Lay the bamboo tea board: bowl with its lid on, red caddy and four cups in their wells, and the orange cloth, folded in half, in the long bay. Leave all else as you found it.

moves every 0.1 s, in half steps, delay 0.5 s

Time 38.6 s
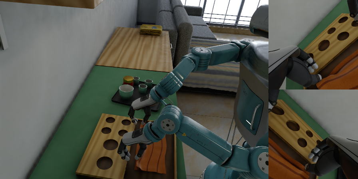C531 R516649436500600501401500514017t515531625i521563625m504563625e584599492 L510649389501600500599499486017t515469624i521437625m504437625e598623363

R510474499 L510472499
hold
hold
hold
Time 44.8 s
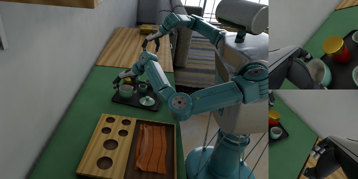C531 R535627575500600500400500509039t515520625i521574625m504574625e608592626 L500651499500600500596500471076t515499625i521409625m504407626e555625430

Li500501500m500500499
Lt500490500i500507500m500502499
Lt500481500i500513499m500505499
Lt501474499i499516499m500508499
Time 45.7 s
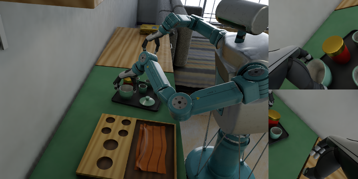C531 R535627575500600500400500509039t515520625i521574625m504574625e608592626 L500651499500600500596500471067t515497625i521415625m504414625e555625430

L487462411e508482434
L486482403e515490425
L488494399e521498425
L488500399e526502429
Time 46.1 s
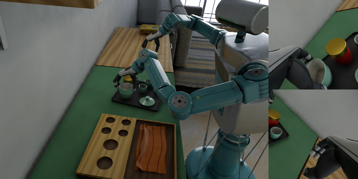C531 R535627575500600500400500509039t515520625i521574625m504574625e608592626 L500646498500600500596500471066t515497625i521416626m504416625e554623429

L486500399e530498434
L486500399500498500500
L486500399
L486500401
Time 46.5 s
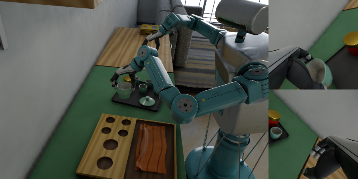C531 R535627575500600500400500509039t515520625i521574625m504574625e609592626 L497638480500600500596500471066t515497625i522416625m504416625e556619416

L486500399
L486498399
L486498399498498500500
L486500399
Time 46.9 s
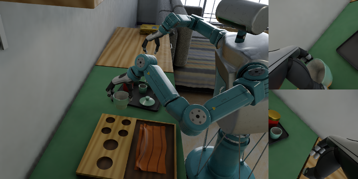C531 R535627575500600500400500509039t515520625i521574625m504574625e609592626 L494638458500600500596500472066t515497625i522416625m504416625e562619401

L488500399
L488500399
L486500401
L486500401
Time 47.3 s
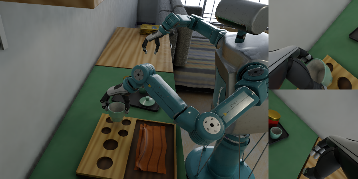C531 R535627575500600500400500509039t515520625i521574625m504574625e609592626 L491638436500600501596500472066t515497625i522416625m504416625e569618390

L488506403
L490514409500498500500e507486490
L492526433
L494532460
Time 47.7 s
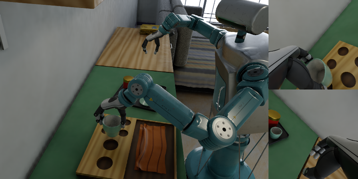C531 R535627575500600500400500509039t515520625i521574625m504574625e609592626 L488638414500600500596500473066t515497625i522416625m504416625e574616383

L497522482
L498506494
hold
hold
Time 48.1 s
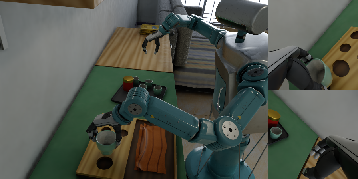C531 R535627575500600500400500509039t515520625i521574625m504574625e609592626 L486640393500600500596500473066t515497625i522416625m504416625e576613381

L500506502
L500514500
L500516500
L500516500
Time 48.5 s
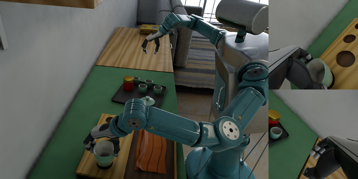C531 R535627575500600500400500509039t515520625i521574625m504574625e609592626 L485644387500600500596500473066t515497625i522416625m504416625e576614381

L500514500
L500514500t503474498i498516498m500508499
hold
L500502500
